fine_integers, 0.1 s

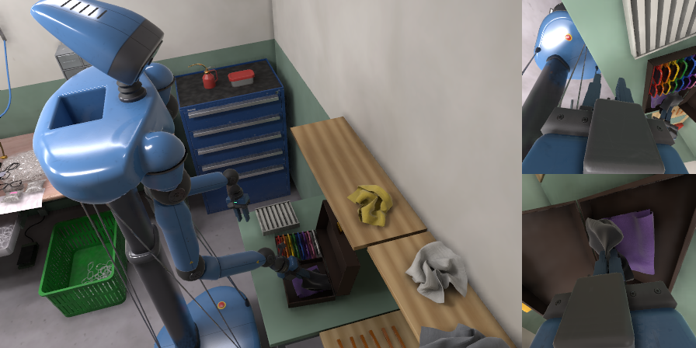R 476 -164 69, 68 -8 -73, -72 8 -69, 7. L 293 186 118, 9 -25 -96, 84 -49 21, 30. Base. Camera 201 -1064 1463, 12 75 -66, 97 -24 -9
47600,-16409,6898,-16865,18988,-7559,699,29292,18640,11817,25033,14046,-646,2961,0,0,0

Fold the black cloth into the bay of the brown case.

46795,-16284,6195,-16786,18886,-7701,504,29283,18636,11820,25032,14046,-644,2961,-3,15,3
